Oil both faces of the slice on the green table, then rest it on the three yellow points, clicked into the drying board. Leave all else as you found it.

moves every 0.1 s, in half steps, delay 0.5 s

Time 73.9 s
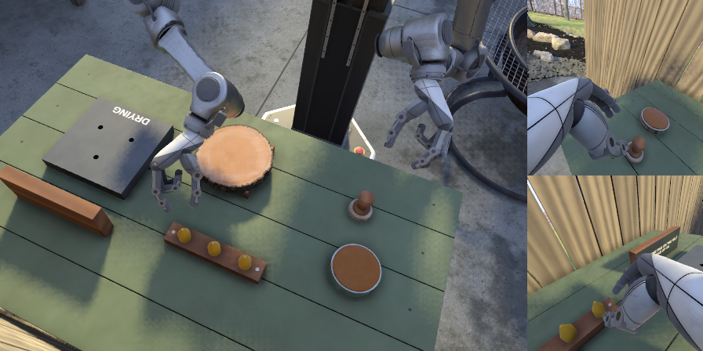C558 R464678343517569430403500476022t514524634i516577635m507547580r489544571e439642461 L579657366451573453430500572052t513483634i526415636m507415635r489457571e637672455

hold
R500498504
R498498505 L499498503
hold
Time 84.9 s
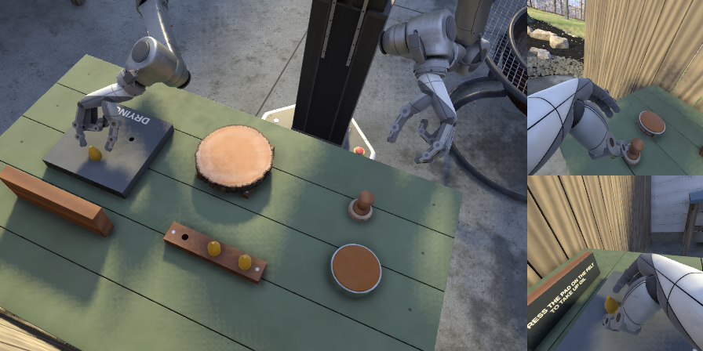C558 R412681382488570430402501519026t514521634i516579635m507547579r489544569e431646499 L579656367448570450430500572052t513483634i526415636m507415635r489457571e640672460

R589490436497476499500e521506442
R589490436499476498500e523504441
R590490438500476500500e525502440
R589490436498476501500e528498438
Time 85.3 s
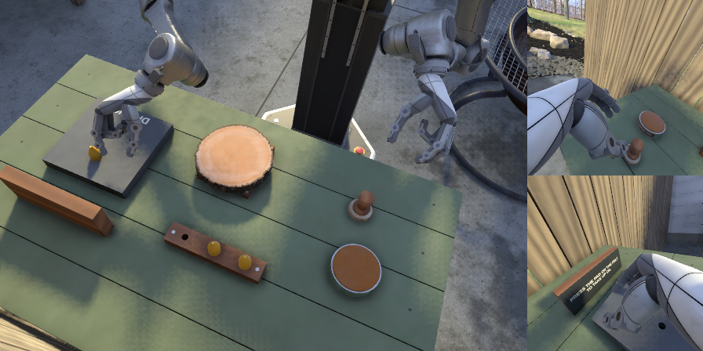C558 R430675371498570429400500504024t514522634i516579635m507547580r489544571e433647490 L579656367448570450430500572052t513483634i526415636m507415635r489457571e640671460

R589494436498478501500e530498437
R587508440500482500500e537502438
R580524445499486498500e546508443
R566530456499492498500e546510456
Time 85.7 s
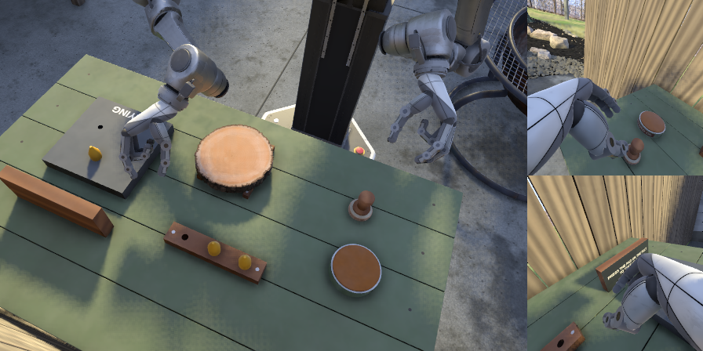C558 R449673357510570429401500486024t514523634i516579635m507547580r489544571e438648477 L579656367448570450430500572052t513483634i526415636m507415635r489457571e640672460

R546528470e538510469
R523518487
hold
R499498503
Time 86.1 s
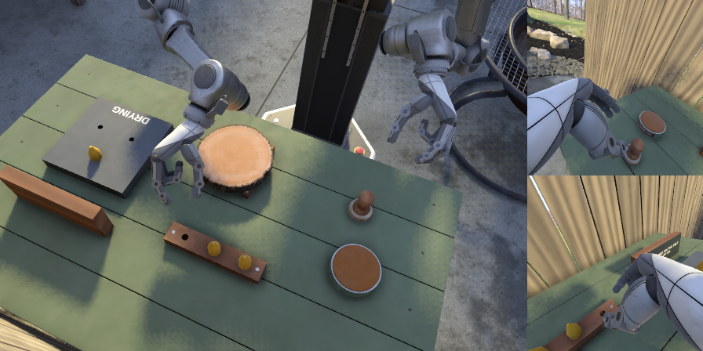C558 R470674342521570431405500470024t514523634i516579635m507547580r489544571e447649461 L579656367448570450430500572052t513483634i526415636m507415635r489457571e640672460

hold
hold
hold
R499500503
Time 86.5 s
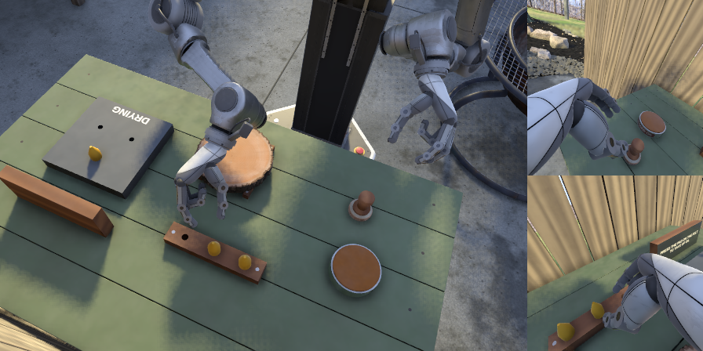C558 R479679336523569432405500468024t514523634i516579635m507547580r489544571e452650457 L579656367448570450430500572052t513483634i526415636m507415635r489457571e640672460

R497500504
hold
hold
hold
R507512486
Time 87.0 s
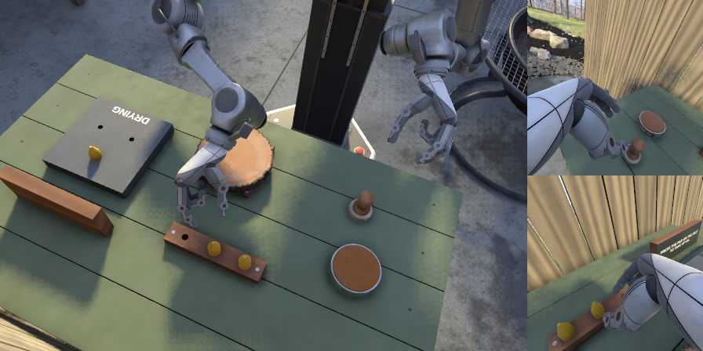C558 R479679336523569432405500468024t514523634i516579635m507547580r489544571e452650457 L579656367448570450430500572052t513483634i526415636m507415635r489457571e640672460

R512524470
R517530461501498502500
R514530465
R511526473
R509518481t500501500i500499500
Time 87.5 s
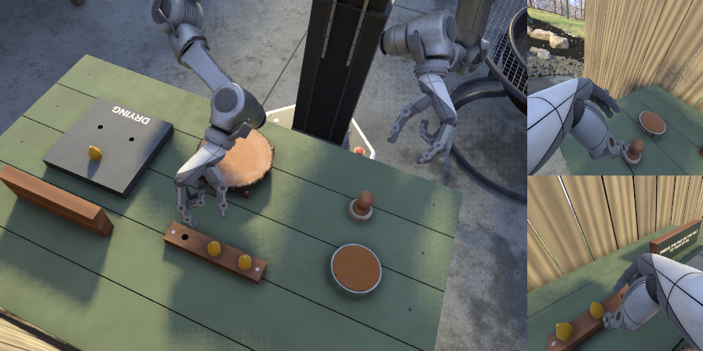C558 R478679336523569432405500468024t514523634i516579635m507547580r489544571e452650457 L579656367448570450430500572052t513483634i526415636m507415635r489457571e640672460

R505510491t501504500i500495500
R504504498t501507500i500492500
R500500500t502510500i500490500e497494495
R500500500t501510500i500490500
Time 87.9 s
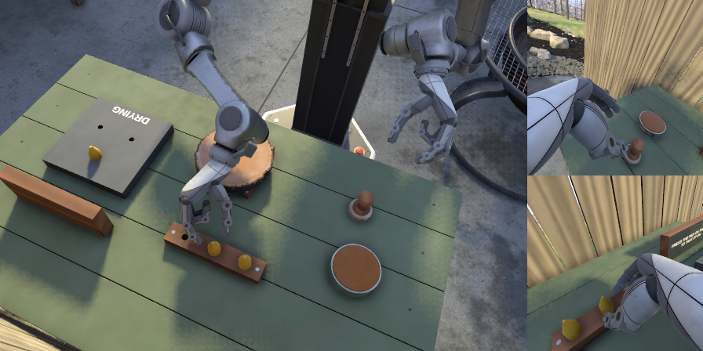C558 R481686328523570432406500467024t514523634i516579635m507547580r489544571e458650451 L579656367448570450430500572052t513483634i526415636m507415635r489457571e640672460

Rt501507501i500495500
R501496502t500506498i501491497
Rt502522491i505474489m500500497r500500498
R498496501t504537482i507462480r500500497
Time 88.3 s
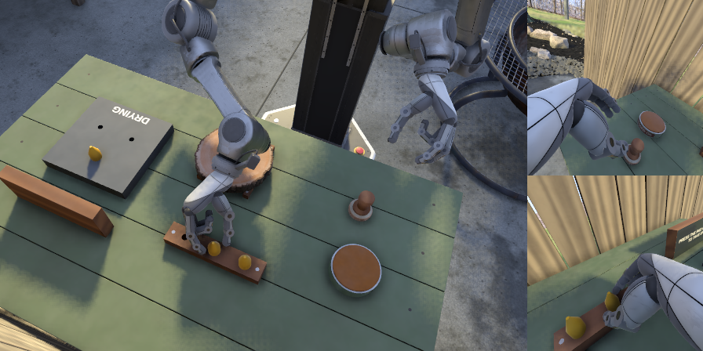C558 R482688325523570432406500467018t515526634i517574635m507547580r489544571e461651449 L579656367448570450430500572052t513483634i526415636m507415635r489457571e640672460

Rt505542480i507461479m500500496r500500497
R501494502t505542479i506460478m500500497r500500497
R502490504t505542479m500500497r500500497
R501484502t505541480m500500497r500500497
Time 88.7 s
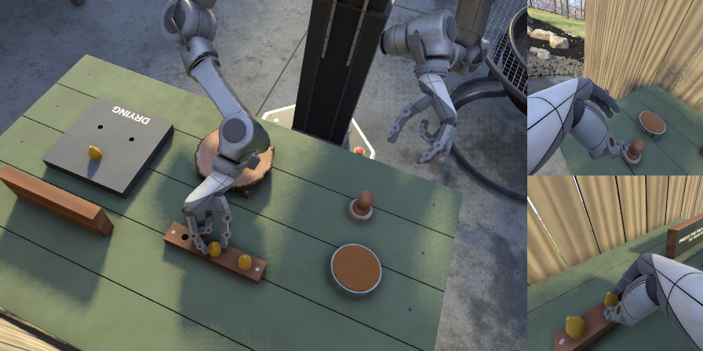C558 R482688325523570432406500467010t515532635i516569636m507547580r489544571e461650449 L579656367448570450430500572052t513483634i526415636m507415635r489457571e640672460

R499480503t505541480m500500497r500501497
R497474504t505541480m500500497r500501497
R491464513t505541479m500500497r500501497
R481454526t505541479m500501497e467490515
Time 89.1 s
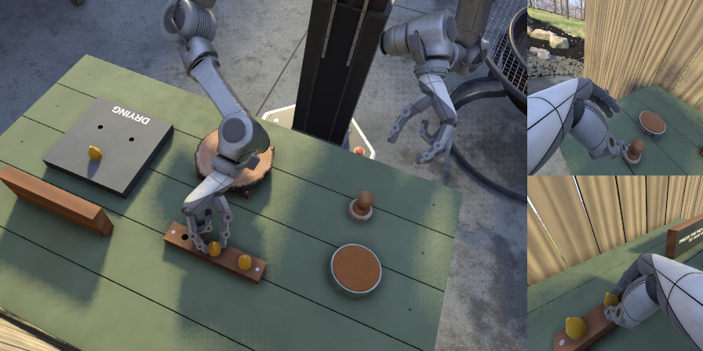C558 R482688325523570432406500467008t516533634i517567635m507547575r489544567e461650448 L579656367448570450430500572052t513483634i526415636m507415635r489457571e640672460

R466446545500504500500t505541480r500501498e454490528
R455442559500506500500t505541480i508459477m500501498e449494542
R445454572500510500500t505541480m500501499e452500553
R440470579500514500500t505541480e456504562
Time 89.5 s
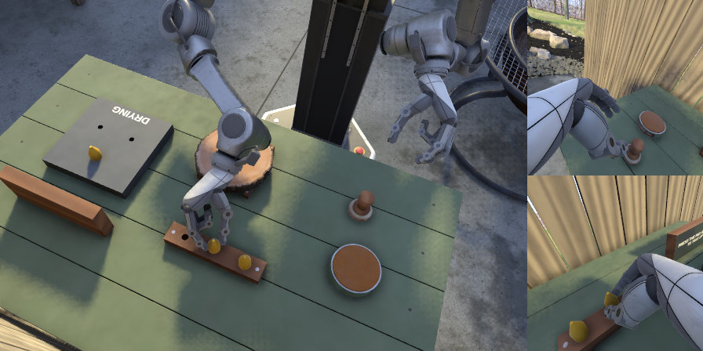C558 R482684325523570432406500467008t516533634i517568635m507547571r489545563e460649449 L579656367448570450430500572052t513483634i526415636m507415635r489457571e640672460

R435486583500518500500t505541480e463508568
R434496586500520500500t505541480e469510570
R434500586500520500500t505541480e471508571
R435500583500520500500t505541480e474506572
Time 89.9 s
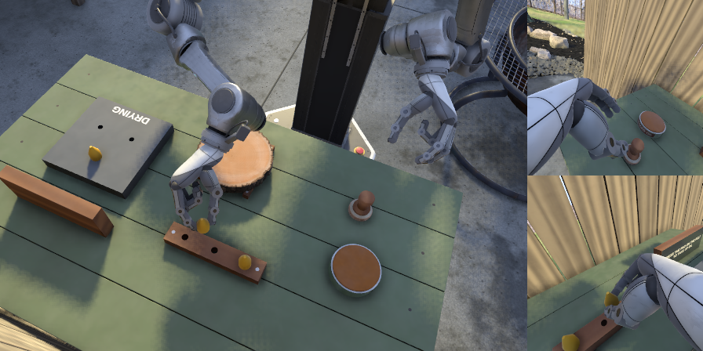C558 R474672335521570432405500470008t516533633i517568635m507548568r489546560e449648458 L579656367448570450431500572052t513483634i526415636m507415635r489457571e640672460

R433500584500520500500t505541480e476502571
R434502586500522500500t505541480e478500572
R436500585500522500500t505541480e480498571
R436500585501520502500t505541480e482496570
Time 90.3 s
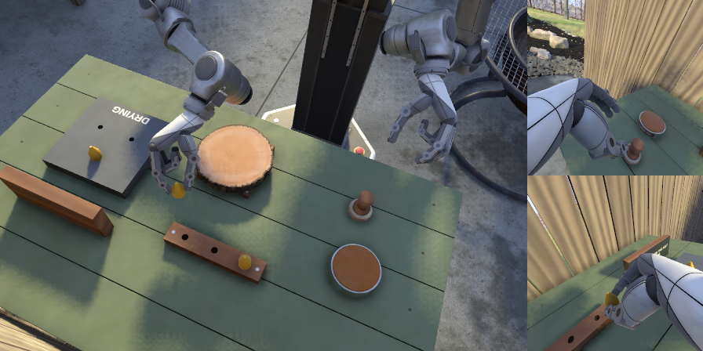C558 R462670350514570430402500481009t516533633i517568635m507549568r489546560e443649469 L579656367448570450431500572052t513483634i526415636m507415635r489457571e640671460

R434502586501520502500t505541480e481492573
R435504583500520500500t505541480e484490574
R438514580500516500500t505541480e486486575
R443526575501512502500t505541480e489484576
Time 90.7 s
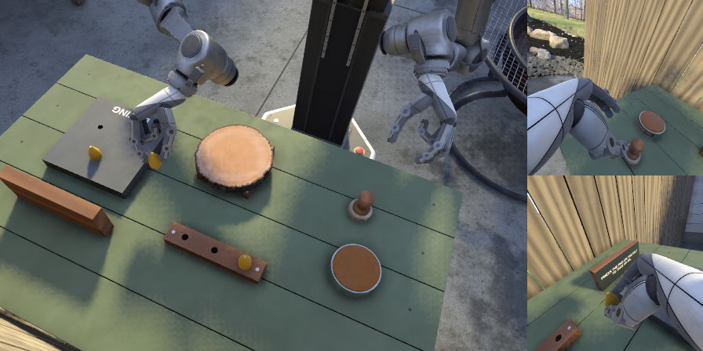C558 R446670370502569428400500497009t516533633i517568635m507549568r489546560e436649488 L579656367448570450431500572052t513483634i526415636m507415635r489457571e640671460

R454530561t505541480e492486563
R468530544500504500500t505541480e495488546
R482518524t505541480
Rt505541480
